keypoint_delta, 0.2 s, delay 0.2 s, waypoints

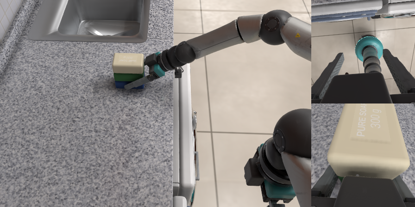R -92 774 683, -82 56 3, 3 0 100, 70. L 183 544 182, 0 100 0, 4 0 100, 80. Camera 1697, 0 80 59, 100 0 0

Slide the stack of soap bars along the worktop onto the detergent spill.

R504499501498502492502502512 L501500501
